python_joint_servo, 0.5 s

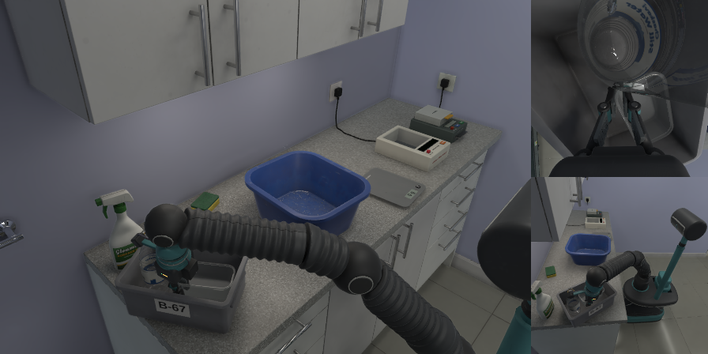R joints -49 35 42 -15 101 26, 528 442 48, 20 -15 -97, 31 -93 21, 9. Torso joints 147. Camera -82 766 760, 61 -59 -53, -70 -72 0
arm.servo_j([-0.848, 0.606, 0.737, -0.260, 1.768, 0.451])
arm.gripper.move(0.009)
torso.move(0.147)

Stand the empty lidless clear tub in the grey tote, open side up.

arm.servo_j([-0.849, 0.589, 0.797, -0.260, 1.724, 0.464])
arm.gripper.move(0.000)
